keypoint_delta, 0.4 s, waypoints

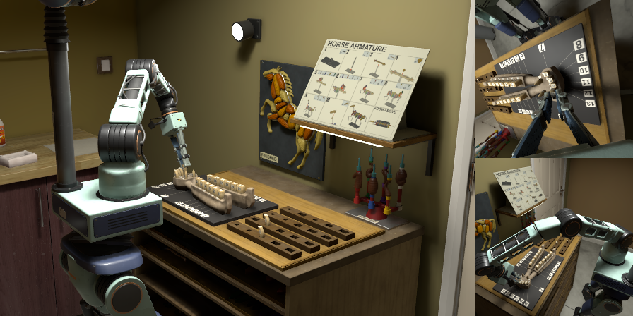R -192 652 2231, 30 88 -38, -54 48 69, 12. Base. Camera 767, 0 27 96, 100 -1 0

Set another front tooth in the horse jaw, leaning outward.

R500516499494505509506494493 B500500500
